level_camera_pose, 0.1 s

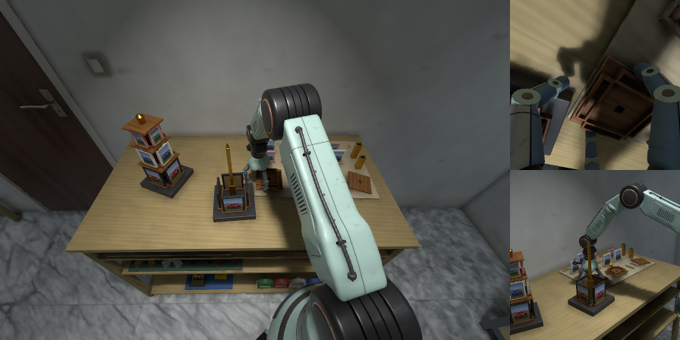R 19 730 624, 3 100 0, 100 -3 -3, 111, tips 0 -49 149, 65 28 148, -65 27 148. Base. Head -34 47. Camera 764, 0 73 68, 100 0 0
R505683406503600500600497497111t500500500i500500500m500500500 B500500500 E500500

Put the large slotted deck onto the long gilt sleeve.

R505682406503600500600497497096i472493502m528494502
